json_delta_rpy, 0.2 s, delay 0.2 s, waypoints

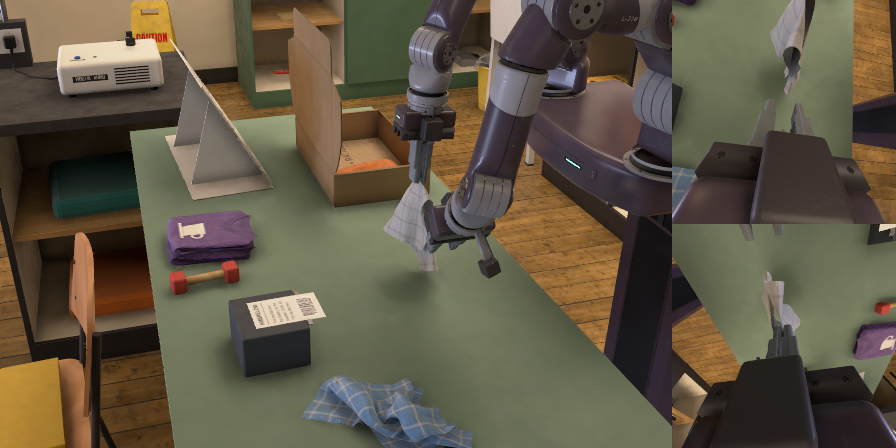R 385 -42 226, 8 -1 -100, 100 1 8, 2. L 386 87 159, -1 -69 -72, -100 1 1, 26. Base. Camera 847 1189 815, -22 -86 -47, -97 25 -1

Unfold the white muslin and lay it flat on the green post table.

{"right": {"position": {"x": 0.3, "y": 0.7, "z": -0.2}, "grip": 0.01}, "left": {"position": {"x": -6.2, "y": -18.5, "z": -23.8}, "rotation": {"roll": -1.1, "pitch": -0.2, "yaw": 0.4}}, "base": {"forward": -0.3, "left": -1.0, "turn_left": 0.0}}
